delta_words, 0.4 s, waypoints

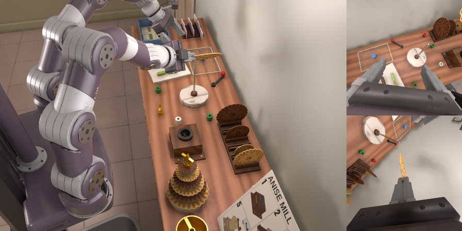R 39 688 911, 60 50 63, -13 -71 69, 4. L -7 794 1168, 57 81 -12, -32 8 -94, 94. Base. Camera 1035, -2 73 68, 100 3 0

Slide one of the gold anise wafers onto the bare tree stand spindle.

R left 7 away 64 tipaway 17 ccw 1 tipleft 3 open 3 L right 0 B500500500
